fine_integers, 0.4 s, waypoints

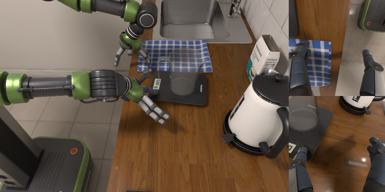R 723 -24 56, 76 1 -65, 23 -94 26, 126, tips 0 -84 141, 12 83 141, -12 83 141. L 600 221 34, 0 0 -100, -100 0 0, 126, tips 0 75 145, 12 -74 147, -12 -74 147. Camera 731 -493 627, -8 66 -74, 100 8 -5
72263,-2409,5647,26867,4827,12438,12610,0,-8403,14055,1151,8324,14093,-1152,8263,14135,60023,22113,3404,22201,-22200,-26,12610,0,7519,14542,1152,-7410,14652,-1151,-7410,14652

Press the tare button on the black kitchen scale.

72239,-2448,4701,26867,4837,12439,12610,0,-8429,14041,1151,8394,14049,-1151,8337,14091,60007,22107,3425,22208,-22211,-16,12610,0,7519,14542,1152,-7410,14652,-1151,-7410,14652
